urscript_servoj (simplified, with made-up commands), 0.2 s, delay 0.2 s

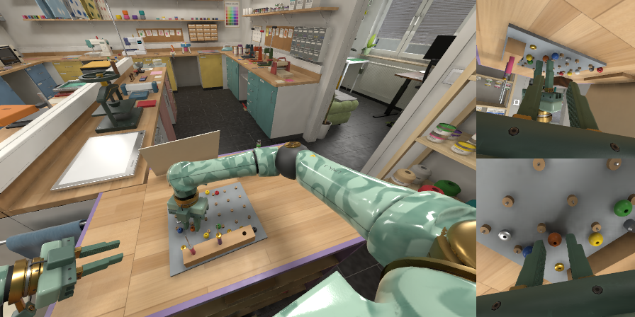R joints 77 14 -91 85 111 -95 -45, 433 -6 35, -14 11 -98, -58 -81 0, 28. L joints 93 71 -118 119 -52 25 100, 406 182 111, 21 -79 -57, 97 25 0, 30. Torso joints 357. Base. Head -25 41. Camera 136 -36 552, 69 -32 -65, -43 -90 0
right: servoj([1.3464, 0.2509, -1.5952, 1.4921, 1.9318, -1.6593, -0.7795])
right: rq_move(191)
left: servoj([1.6211, 1.2424, -2.0610, 2.0697, -0.9038, 0.4399, 1.7397])
left: rq_move(184)
set_torso([0.357])
set_base([0.000, 0.000, 0.0000])
set_head([-0.4396, 0.7084])

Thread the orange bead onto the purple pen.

right: servoj([1.3210, 0.2438, -1.5982, 1.4707, 1.9010, -1.6408, -0.7993])
set_base([0.000, 0.000, -0.0001])
